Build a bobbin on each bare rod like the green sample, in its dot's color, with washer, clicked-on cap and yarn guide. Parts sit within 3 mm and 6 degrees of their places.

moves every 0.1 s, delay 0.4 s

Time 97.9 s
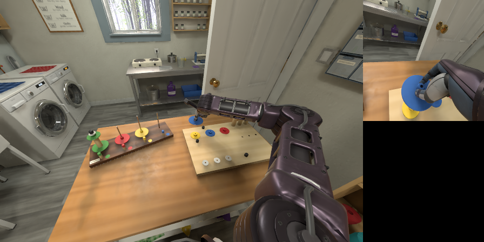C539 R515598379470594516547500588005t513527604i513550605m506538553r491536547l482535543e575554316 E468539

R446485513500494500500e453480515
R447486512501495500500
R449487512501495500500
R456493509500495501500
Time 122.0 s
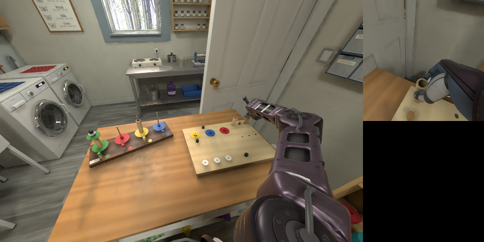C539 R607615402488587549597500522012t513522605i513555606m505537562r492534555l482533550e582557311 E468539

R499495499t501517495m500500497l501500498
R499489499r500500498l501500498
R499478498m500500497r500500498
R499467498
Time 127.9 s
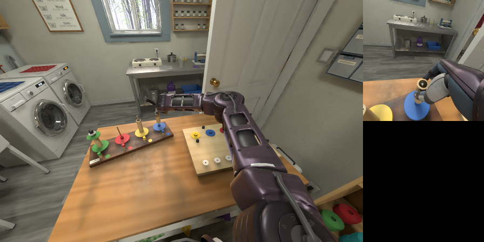C539 R465604391452587515530500595010t513523604i513553605m505538552r491536547l482535543e537553330 E468539

R500502500500488500500
R500502500500487500500e506499500
R500503500500488500500
R500506499501492500500
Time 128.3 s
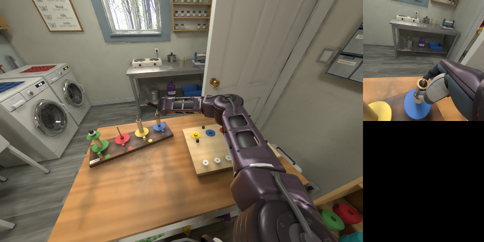C539 R465606391452587513525500597010t513523604i513554605m505538552r492536547l482535543e538554330 E468539

R500509499
R500506498
hold
hold
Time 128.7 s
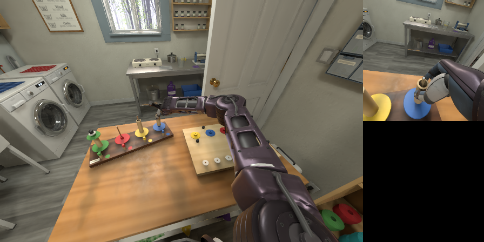C539 R465608391450587503507500600010t513523604i513554605m505538552r492536547l482535543e540554329 E468539

hold
Rt501512497i502488497
Rt500504499i500496499
Rt500499500i500501500
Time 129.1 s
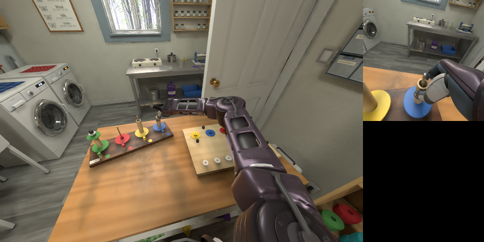C539 R465611391450587503505499600010t513523604i513554605m505538552r492536547l482535543e540555329 E468539

Rt500497500i500503500
Rt500495500i500504500
hold
Rt500498500i500503500m500499502r500500501l500500501
Rm500499505r500499504l500499503
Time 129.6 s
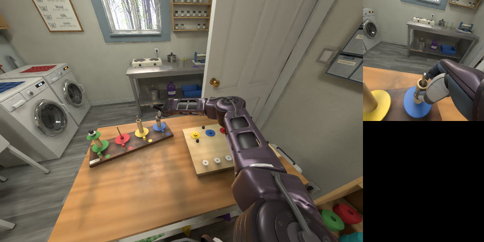C539 R465610391450587503506499600012t513522604i512555606m505538552r492536547l482535543e540555329 E468539

R501499499t500497500i500504499r500499503
R507494499500502500500m500500505r500499505l500498504
R516489499500504499500i500503500m500500505r500500503l500499503
R532489499500508499500m500500505l501499503
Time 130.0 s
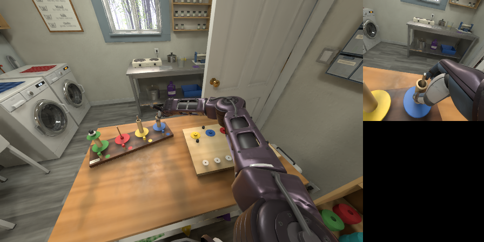C539 R465610391450587503506499600018t513518604i512559606m505537553r492536548l482535544e540555329 E468539

R545493499499511498500r500500502
R554497500499513498500e536494490
R556499500499514497500l500500501e537494488
R557500500500514497500r500499501e536498487
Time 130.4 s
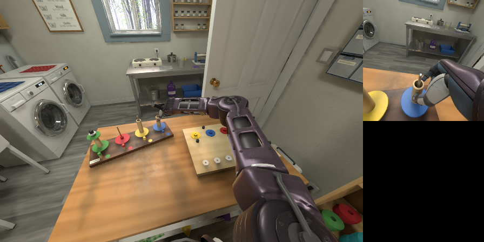C539 R470608391451587505509499600022t513516604i512563605m505537560r492535553l482533548e546554328 E468539

R557500500499514497500e534500486
R558501500499514498500e532499485
R557501500499514498500
R557501499499514497500
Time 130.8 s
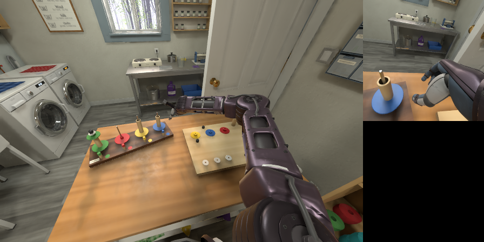C539 R491607392455588513527500596022t513515604i512563606m505537562r492535554l482533550e560552324 E468539

R556500500499514497500
R556500500499514498500
R556501501498514498500
R557501501498514498500
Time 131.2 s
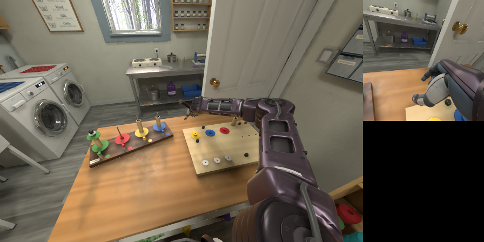C539 R515608393461590520546500589023t513515604i512563606m505537562r492534555l482533550e572552318 E468539

R557501501498514498500
R557501500499514498500
R556501500499514498500
R556501501498514498500
